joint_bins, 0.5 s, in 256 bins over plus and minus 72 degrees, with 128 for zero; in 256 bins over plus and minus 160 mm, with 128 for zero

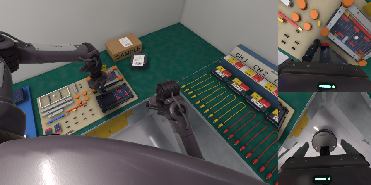R joints 0 0 -32 114 0 -114 33, 374 -33 142, 0 0 -100, 0 -100 0, 110. L joints 88 48 -121 82 -62 1 21, 482 343 67, -6 6 -100, 97 -23 -7, 26. Torso joints 824. Camera 122 17 720, 51 11 -85, 21 -98 0

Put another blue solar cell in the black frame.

128 128 128 128 128 128 128 255 128 123 125 142 138 122 93 50 128
